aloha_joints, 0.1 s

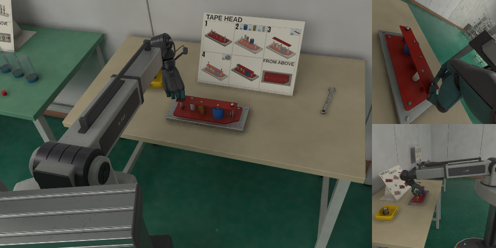R joints 16 83 197 -21 -111 145, 601 -237 82, 5 -2 -100, -96 -29 -4, 0, tips 18 36 105, 19 57 104, 7 33 70, -8 29 64, -17 31 57. Torso joints 693. Base. Camera -508 -346 1058, 70 6 -71, -1 -100 -10
[0.282, 1.441, 0.197, -0.364, -1.933, 2.531, 0.00, 0.018, 0.036, 0.105, 0.019, 0.057, 0.104, 0.007, 0.033, 0.070, -0.008, 0.029, 0.064, -0.017, 0.031, 0.057, 0.693, 0.000, 0.000, 0.000]

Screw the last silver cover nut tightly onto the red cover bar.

[0.317, 1.446, 0.210, -0.227, -1.982, 2.766, 0.00, 0.019, 0.046, 0.098, 0.022, 0.046, 0.097, 0.007, 0.033, 0.071, -0.009, 0.029, 0.063, -0.016, 0.031, 0.057, 0.692, 0.000, 0.000, 0.000]
